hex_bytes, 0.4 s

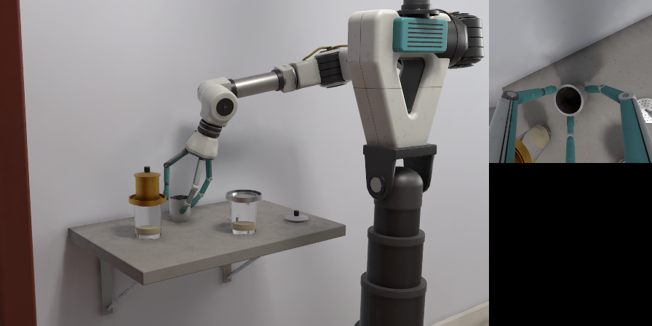R -166 399 1596, -36 93 9, 90 37 -23, 68, tips 0 -40 200, 35 20 200, -35 20 200. Camera 446, 0 18 98, 100 -1 0

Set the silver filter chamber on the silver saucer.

800800800800800800AB38008468007BD7D67FF8457D87FF
